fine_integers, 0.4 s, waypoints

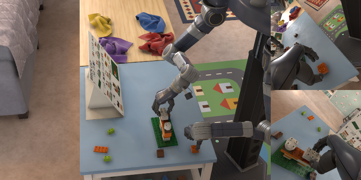R 433 -51 877, 0 0 -100, 94 -33 0, 25, tips 15 26 124, 24 66 125, 7 66 125, -10 42 56, -22 42 51. L 369 133 812, 0 0 -100, 40 92 0, 43, tips 15 -18 124, 23 -75 125, 7 -76 125, -10 -41 66, -21 -39 60. Base. Camera 1122 1008 2138, -34 -66 -66, -89 46 -1
43273,-5149,87670,-25590,-18180,28,2531,1503,2605,12378,2387,6633,12482,749,6640,12464,-1009,4216,5613,-2176,4174,5059,36879,13254,81218,-6450,-30740,-26,4287,1507,-1786,12403,2340,-7545,12546,666,-7600,12544,-988,-4058,6602,-2142,-3937,5963,0,0,0

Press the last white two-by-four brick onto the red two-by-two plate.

43125,-5137,87088,-25591,-18182,35,1039,2003,6105,10878,2180,4870,11886,581,4846,11678,-1015,4277,5603,-2136,4175,5052,36871,13234,81226,-6452,-30740,-20,4333,1518,-1793,12405,2336,-7527,12540,664,-7598,12547,-993,-4059,6612,-2122,-3930,5909,27,-2,4
